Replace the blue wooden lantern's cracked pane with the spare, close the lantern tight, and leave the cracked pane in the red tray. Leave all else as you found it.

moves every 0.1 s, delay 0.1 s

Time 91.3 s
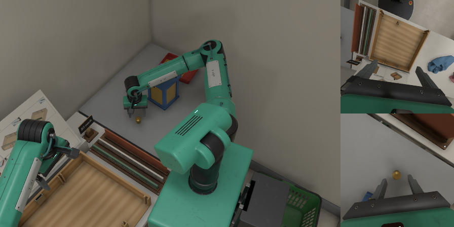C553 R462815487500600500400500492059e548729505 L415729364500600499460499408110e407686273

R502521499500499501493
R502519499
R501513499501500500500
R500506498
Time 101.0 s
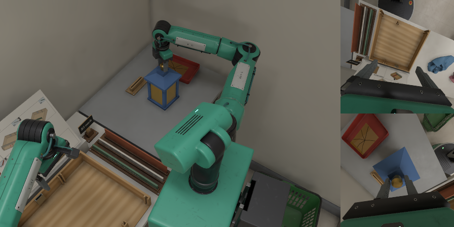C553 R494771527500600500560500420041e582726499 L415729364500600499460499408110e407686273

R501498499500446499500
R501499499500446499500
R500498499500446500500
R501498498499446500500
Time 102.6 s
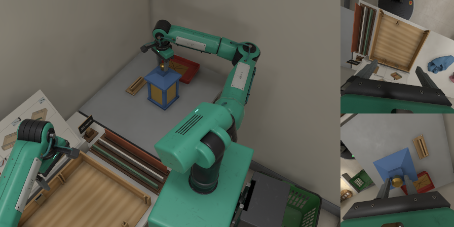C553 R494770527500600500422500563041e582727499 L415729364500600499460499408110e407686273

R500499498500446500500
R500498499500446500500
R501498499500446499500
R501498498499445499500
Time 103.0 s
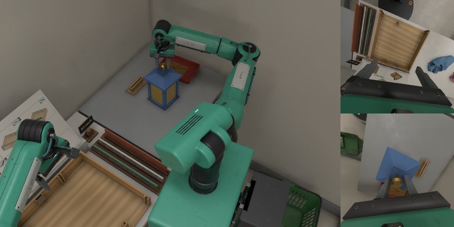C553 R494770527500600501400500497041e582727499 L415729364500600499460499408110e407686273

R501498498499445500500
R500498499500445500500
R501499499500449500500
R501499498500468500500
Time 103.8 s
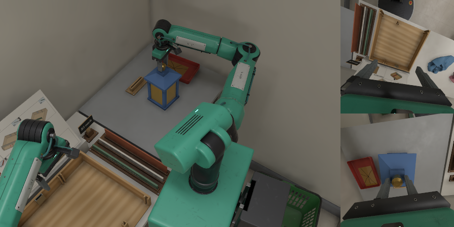C553 R494770527500600500450500413041e582727499 L415729364500600499460499408110e407686273

R501499499501500500460
hold
hold
hold
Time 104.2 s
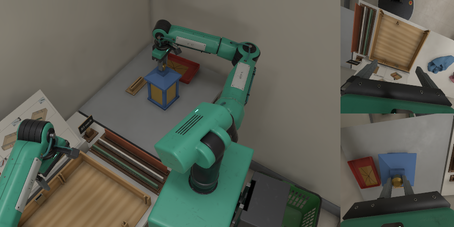C553 R494770527500600501450500413029e582727499 L415729364500600499460499408110e407686273

R500499498500504500500
R500499498500523500500
R500499498500543500500
R500499498500553500500
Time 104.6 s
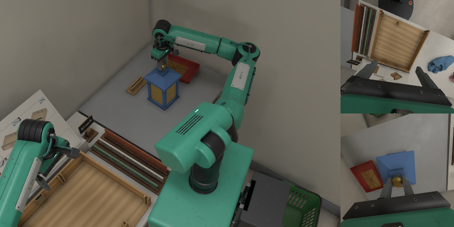C553 R494770527500600500424500435029e581727499 L415728364500600499460499408110e407686273

R500499498500554501500
R501499498500554501500
R501499499501555501500
R500499499501555501500
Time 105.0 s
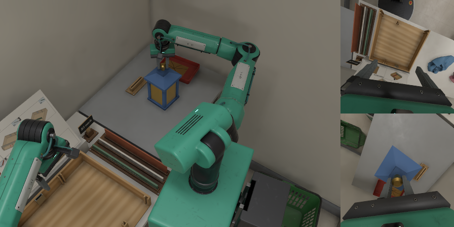C553 R494770527500600500400500501029e581727499 L415729364500600499460499408110e407686273

R500500498501555501500
R500500498501555501500
R500500499501555501500
R500500499501555501500
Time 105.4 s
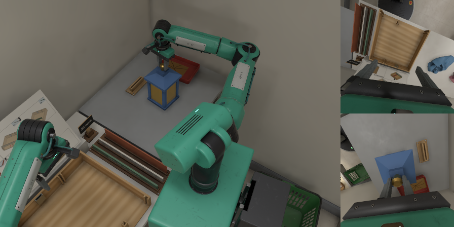C553 R494770527500600500433500574029e581727499 L415728364500600499460499408110e407686273

R500500499501554501500
R500500499501555501500
R500500499501555501500
R500500499501555500500
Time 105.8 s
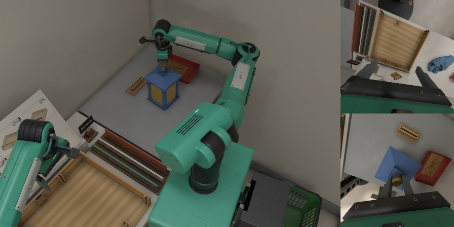C553 R494770527500600499519501598029e581727499 L415729364500600499460499408110e407686273

R500500499501554500500
R500501499502555500500
R500501499502555500500
R500501499501555500500
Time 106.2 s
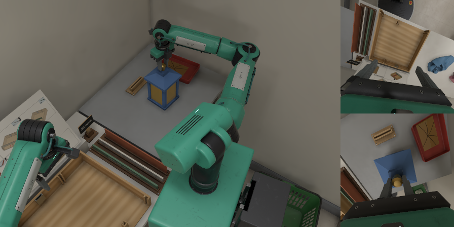C553 R494770527500600500579500562029e581727499 L415728364500600499460499408110e407686273

R501501499501554500500
R501501499501555500500
R500501499501555500500
R500501499501555500500
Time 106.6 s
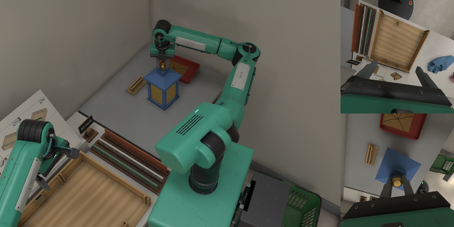C553 R494770527500600500599500484029e582727499 L415729364500600499460499408110e407686273

R500501499501555500500
R501501499501554500500
R501502499501555500500
R501502499500555500500
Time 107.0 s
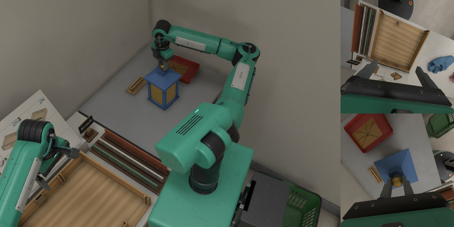C553 R494770527500600500556500417029e582727499 L415729364500600499460499408110e407686273

R501502499501551500500
R501502499501532500500
hold
hold
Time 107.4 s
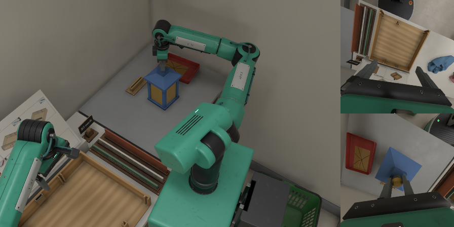C553 R494770527500600500500500400029e581727499 L415729364500600499460499408110e407686273

hold
R501502499500500500512
hold
hold
hold
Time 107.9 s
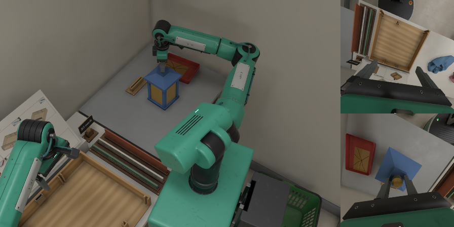C553 R494771527500600500499500400041e581727499 L415729364500600499460499408110e407686273

R501498498501487500500
R500498498501466500500
R500498498500451500500
R500498499499446500500
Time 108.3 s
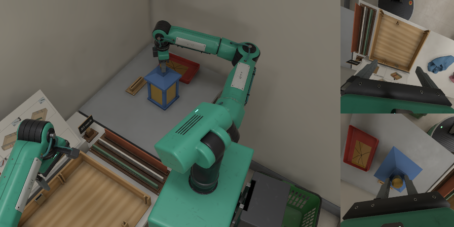C553 R494771527500600501523501403041e582727499 L415728364500600499460499408110e407686273

R501498499500445500500
R501498498500445500500
R501498498500445500500
R500499499500445500500
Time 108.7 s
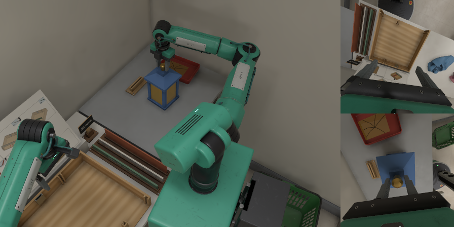C553 R494770527500600500586500450041e582727499 L415729364500600499460499408110e407686273

R500499499500445499500
R500499499500445499500
R501498499500446500500
R501498498500446501500
